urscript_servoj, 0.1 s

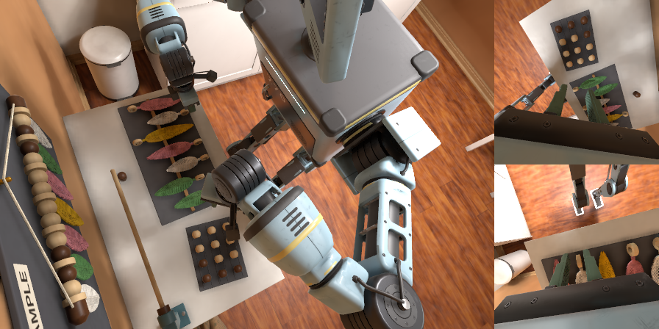R joints 100 56 -95 138 -96 84 89, 288 -202 57, -18 4 -98, 12 99 2, 26. L joints 132 43 -95 123 -74 89 -55, 391 160 225, -1 0 -100, 72 -69 -1, 36. Torso joints 435. Base. Camera 549 265 919, -34 -22 -92, -84 51 19
servoj([1.7475, 0.9704, -1.6635, 2.4012, -1.6823, 1.4647, 1.5466]) # right
rq_move(195) # right
servoj([2.2956, 0.7460, -1.6567, 2.1411, -1.2981, 1.5599, -0.9516]) # left
rq_move(171) # left
set_torso([0.435])
set_base([0.000, 0.000, 0.0000])

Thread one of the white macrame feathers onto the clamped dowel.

servoj([2.2310, 0.8304, -1.7135, 2.1333, -1.4034, 1.5273, -0.8999]) # left
